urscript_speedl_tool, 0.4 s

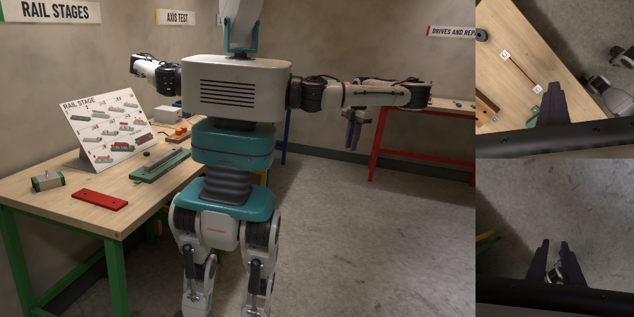R 501 465 1312, 0 100 0, 41 0 -91, 22. L -104 491 1481, 0 100 0, 60 0 -80, 0. Base. Camera 588, 2 38 92, 100 -5 0

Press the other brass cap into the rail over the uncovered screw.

speedl(in_tool([0.000, -0.005, 0.001, -0.01, 0.00, -0.01]), a=5) # right
rq_move(210) # right
speedl(in_tool([-0.001, 0.000, 0.000, 0.00, 0.00, 0.00]), a=5) # left
rq_move(254) # left
set_base([-0.002, 0.000, 0.478])
